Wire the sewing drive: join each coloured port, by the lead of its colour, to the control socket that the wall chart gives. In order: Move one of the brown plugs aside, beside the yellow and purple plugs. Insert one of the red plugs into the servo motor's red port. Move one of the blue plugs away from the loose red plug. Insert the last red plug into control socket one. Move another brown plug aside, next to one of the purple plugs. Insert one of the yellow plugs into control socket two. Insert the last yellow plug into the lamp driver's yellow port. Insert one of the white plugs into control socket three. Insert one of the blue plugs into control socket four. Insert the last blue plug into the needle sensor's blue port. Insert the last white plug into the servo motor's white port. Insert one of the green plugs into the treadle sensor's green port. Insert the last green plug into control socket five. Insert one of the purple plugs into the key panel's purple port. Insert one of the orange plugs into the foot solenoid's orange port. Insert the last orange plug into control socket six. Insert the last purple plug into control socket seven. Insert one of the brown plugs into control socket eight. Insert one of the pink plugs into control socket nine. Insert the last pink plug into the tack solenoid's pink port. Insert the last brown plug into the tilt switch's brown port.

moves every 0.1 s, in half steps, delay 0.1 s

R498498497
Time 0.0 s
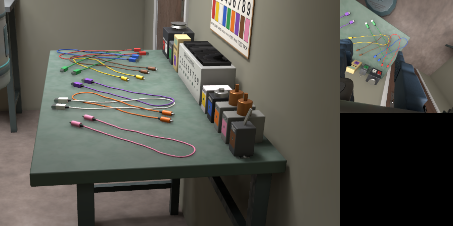C522 R399536730500600500458500591090e368428651

R498500497
R500506496e502512503
R501516497e502524503
R500528496e502534503
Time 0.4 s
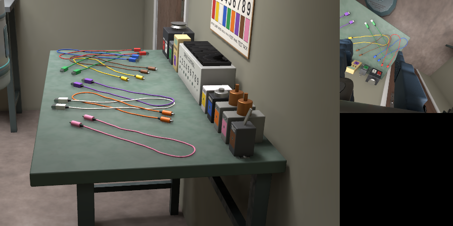C522 R399538730500600499458501591090e368428651

R498536497e502540503
R498544497e503546505
R499550498e503550508
R499546498e503548505
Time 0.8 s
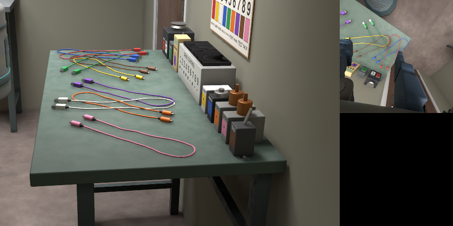C522 R399548730500600499458501591090e369439652

R498542497e502546503
R500540496e501544502
R500538496e501544502
R500538496e502544503
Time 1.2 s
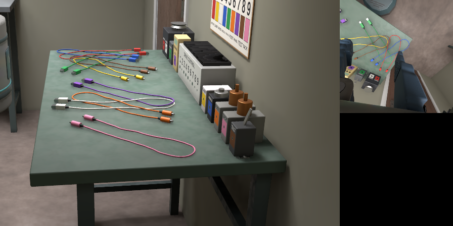C522 R400558730500600499458500591090e369448652

R498536497e501544502
R499540498e502546503
R499542498e502546503
R499540498e502544503
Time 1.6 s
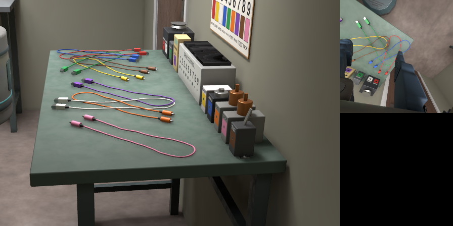C522 R399567730500600499458500591090e369457652

R498536497e501542502
R498538497e501544502
R500540496e502546503
R501542497e502546503
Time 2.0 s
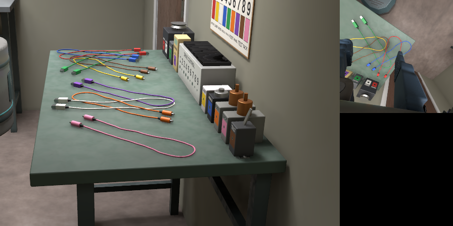C522 R399574730500600499458500591090e369463652

R501540497e502544503
R498538497e501544502
R498538497e501544502
R498538497e501544502
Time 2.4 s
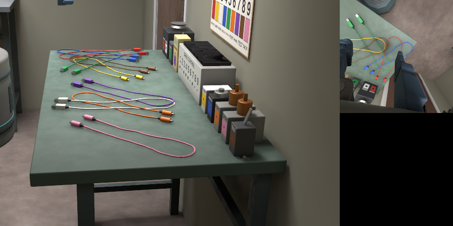C522 R399583730500600499458500591090e369472652

R499538498e502544503
R499536498e501544502
R499536498e501544502
R500530496e500542500
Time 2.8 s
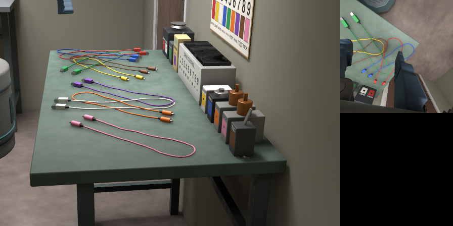C522 R399593730500600499458500591090e369483652

R500522496e499536498
R499512498e500524500
R499504498
hold
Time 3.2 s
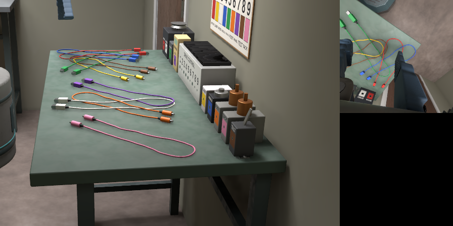C522 R399596730500600500458500591090e368488651

hold
hold
hold
R512500490503504501460
R531504478503510501460
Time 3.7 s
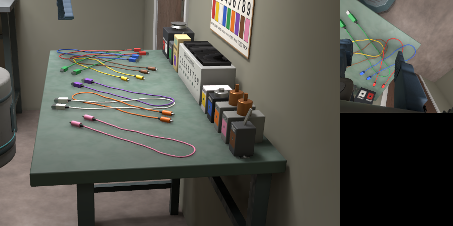C522 R399597730500600499458500591090e368488651

R558510460506518501460
R580514446507526503460
R595516436508530502464
R600516433508532502500
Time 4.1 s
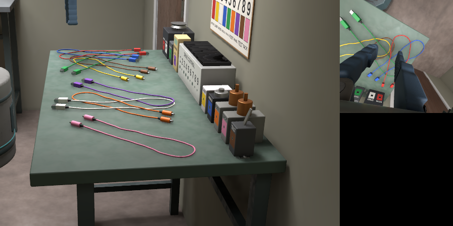C522 R411599723499600503469497595043e373487647

R600518430508532502500
R603518431509534499500
R603518431509534499500
R602518434509534499500
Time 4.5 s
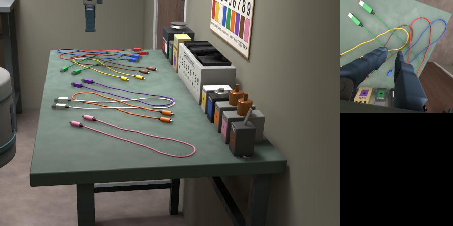C522 R435604707499599511496489599023e385487639

R604518433508532497500
R604518433508532497500
R603518431509534496500
R603518431508534495500
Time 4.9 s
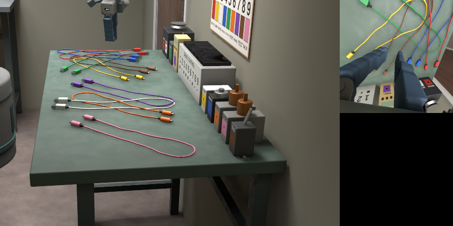C522 R457608694502598517519483597023e395490634

R599516436507532496500
R591516441507528496500
R569512455505522497500
R543506470502514496500
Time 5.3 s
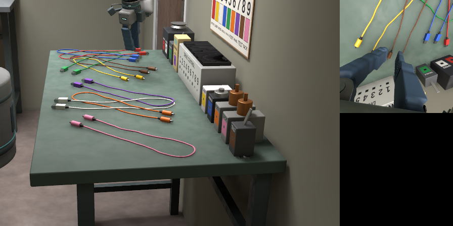C522 R477612681508597522539477589023e404494629

R518500488
R504498495501502497500
hold
hold
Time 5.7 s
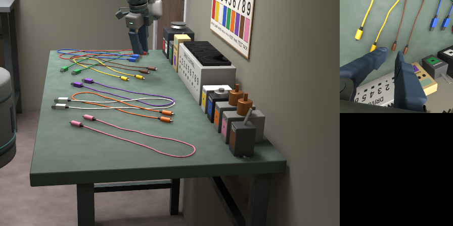C522 R481613678510597522543476587023e405494628

hold
hold
R497496499
R496496500
hold
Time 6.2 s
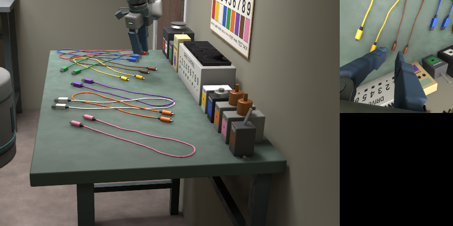C522 R481612678511597522543475587023e405494628

hold
hold
R499510503
R500524507
R501548516500502500500
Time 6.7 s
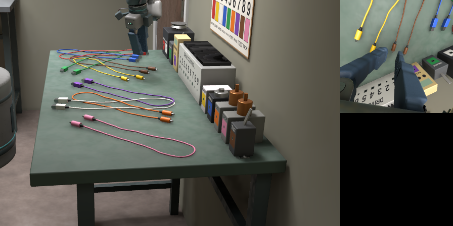C522 R481615679511597522543476587023e406495629

R501562523
R501568523500502500500
R499560517
R500546507
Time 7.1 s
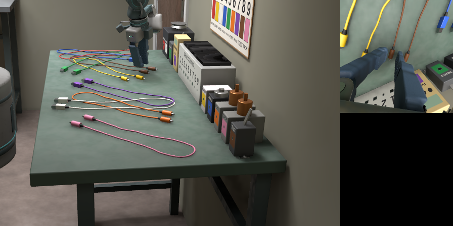C522 R482629684511597522544476586023e412502635

R498532501
R498516497
R496508498
R498502497
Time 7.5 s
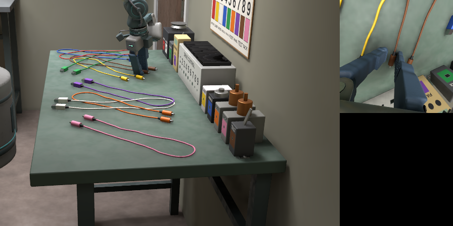C522 R481634684511597522544476586022e414505636

hold
R499502498500500500478
hold
hold
hold
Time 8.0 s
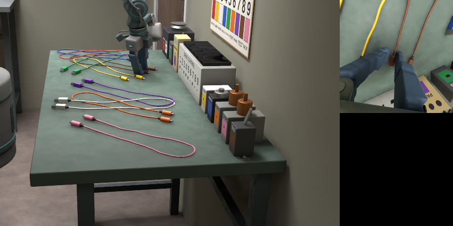C522 R481634684511597522544476586011e414505636

hold
hold
R497486499
R497470499500502500500
R495444496500504500500
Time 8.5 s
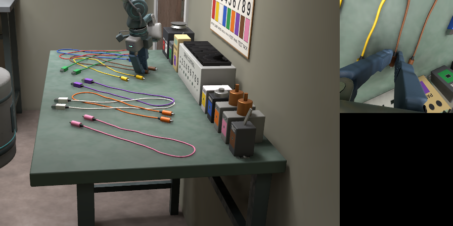C522 R481633684511597522544476586011e413503635

R488432489498508501500
R465438472495522503500
R442456454492540505500
R418476436489556509500
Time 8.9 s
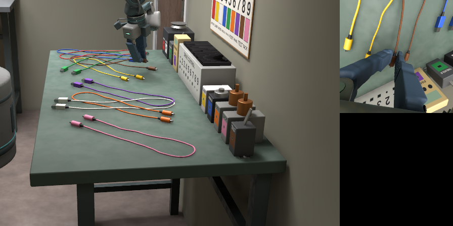C522 R477621680512598518555478581011e404494631

R403490424487566513500
R403504424488568515500
R414516434490560514500
R439538454492542510500
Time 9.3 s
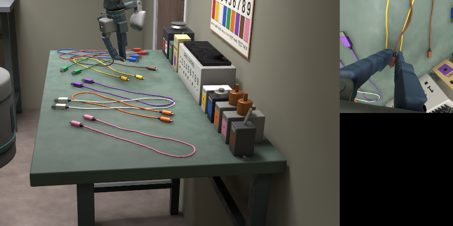C522 R458620665510599506587489549011e394487627

R464554473496524505500
R484558489498510504500
R495548496
R499530498
